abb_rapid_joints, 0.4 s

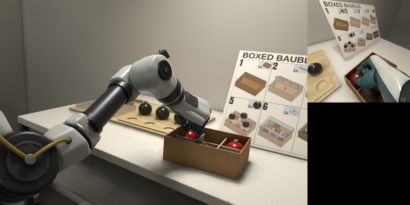R joints 24 38 97 17 -72 74, 584 -473 69, 47 27 -84, 50 -87 0, 1, tips 15 36 124, 16 58 125, 6 45 63, -10 43 56, -22 41 51. Torso joints 289. Base. Camera -86 -769 315, 82 51 -25, 54 -84 5
MoveAbsJ [24.0,37.7,96.6,17.2,-71.6,74.5], vmax, fine, tool0;
g_MoveTo 0.6;
Set_thumb [15.2,35.7,124.0];
Set_index [16.4,57.5,125.3];
Set_middle [6.4,45.1,63.2];
Set_ring [-10.0,42.7,56.1];
Set_little [-21.5,41.4,51.2];
Set_torso [289.4];
Set_base [0.0,0.0,0.0];

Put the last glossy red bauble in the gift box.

MoveAbsJ [23.5,37.4,96.1,16.9,-70.6,74.5], vmax, fine, tool0;
g_MoveTo 0.3;
Set_thumb [16.2,43.8,121.4];
Set_index [17.4,50.3,123.1];
Set_middle [6.4,45.0,63.5];
Set_ring [-10.2,43.1,56.5];
Set_little [-21.1,41.4,51.2];
